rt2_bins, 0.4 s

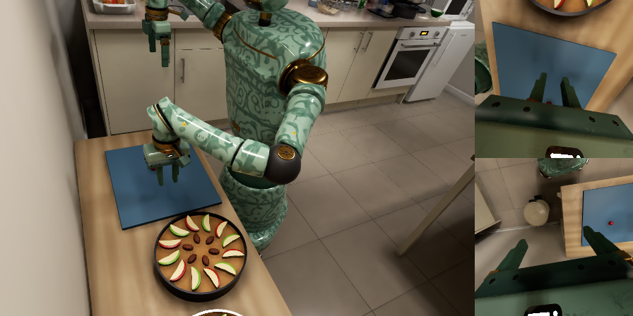R 407 -163 271, 0 0 -100, 0 100 0, 110. L 523 222 87, -1 1 -100, 100 -9 -1, 29. Base. Camera 730 792 704, -46 -60 -65, -85 50 14

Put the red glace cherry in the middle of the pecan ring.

0 128 128 128 128 128 128 0 128 59 120 128 128 128 187 128 128 128
